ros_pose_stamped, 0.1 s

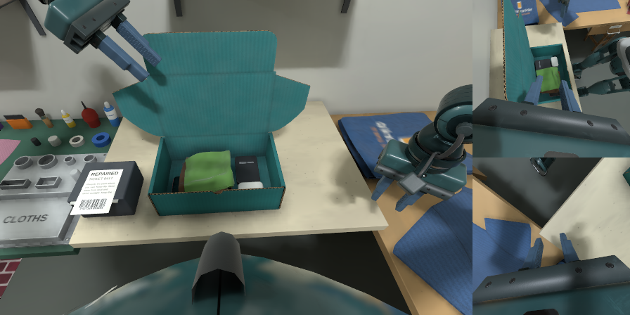R 335 -320 103, 0 0 -100, 59 81 0, 34. L 483 125 317, -11 -63 -77, -94 32 -12, 34. Base. Head -3 48. Camera 108 -4 497, 67 -4 -74, -5 -100 0
right_pose: {position: {x: 0.3353, y: -0.3203, z: 0.1033}, orientation: {x: 0.311, y: 0.950, z: 0.000, w: 0.001}}
right_gripper: {position: 0.0341}
left_pose: {position: {x: 0.4835, y: 0.1248, z: 0.3172}, orientation: {x: 0.531, y: -0.775, z: 0.243, w: 0.241}}
left_gripper: {position: 0.0342}
base: {forward: 0.0000, left: 0.0000, turn_left: 0.000}
head: {pan: -0.053, tilt: 0.838}

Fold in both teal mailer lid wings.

left_pose: {position: {x: 0.4972, y: 0.1478, z: 0.3396}, orientation: {x: 0.580, y: -0.722, z: 0.267, w: 0.267}}
